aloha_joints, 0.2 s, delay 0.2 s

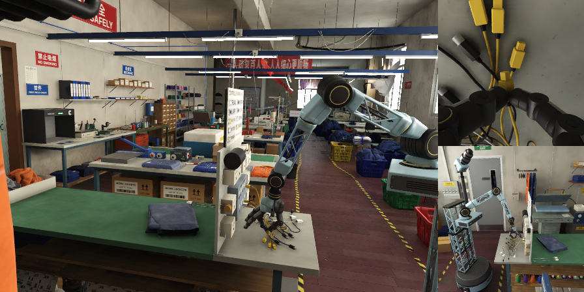R joints -44 60 -21 104 21 15 -7, 671 249 67, 17 -15 -97, 93 35 11, 0, tips 0 -16 174, 30 107 170, 0 7 177, -30 108 169. Torso joints 708. Base. Camera 139 1655 702, 50 -85 -15, -86 -51 3
[-0.772, 1.053, -0.374, 1.810, 0.373, 0.266, -0.118, 0.00, 0.000, -0.016, 0.174, 0.030, 0.107, 0.170, 0.000, 0.007, 0.177, -0.030, 0.108, 0.169, 0.708, 0.000, 0.000, 0.000]

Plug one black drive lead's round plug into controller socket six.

[-0.760, 1.043, -0.362, 1.823, 0.364, 0.256, -0.137, 0.00, 0.000, -0.006, 0.171, 0.030, 0.100, 0.173, 0.000, -0.011, 0.167, -0.030, 0.100, 0.173, 0.708, 0.000, 0.000, 0.000]
